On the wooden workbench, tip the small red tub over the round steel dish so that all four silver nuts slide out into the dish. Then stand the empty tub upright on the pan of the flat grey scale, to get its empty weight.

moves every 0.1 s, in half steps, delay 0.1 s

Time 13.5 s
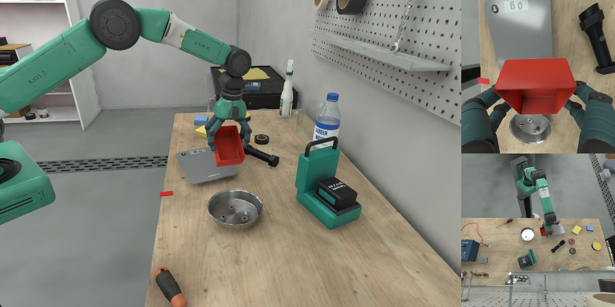C529 R497600448494600495594507532080t518450647i518546646m482546646r482451647e436512420

R467520540465494485500
R463522538465494485500
R462524538466494483500
R460530537466494483500
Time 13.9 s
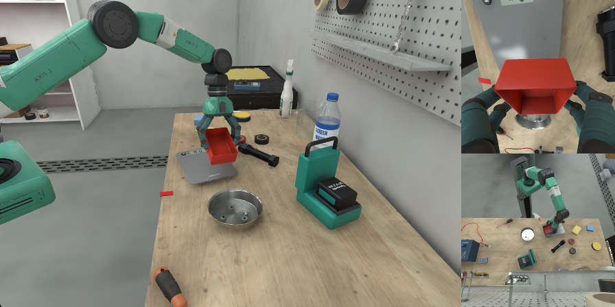C529 R490604455506595470594504535080t518450647i518546646m482546646r482451647e430514433

R461536535467494481500
R462544531469494482500
R465552524474496484500
R476552516483498488500
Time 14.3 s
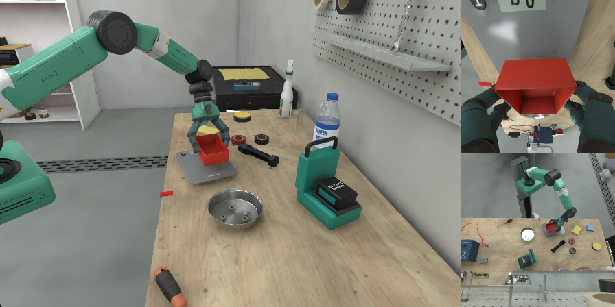C529 R482613461519585451593501538080t518450647i518546646m482546646r482451647e424522446

R488546508
R497534501
R500520500
R500508500
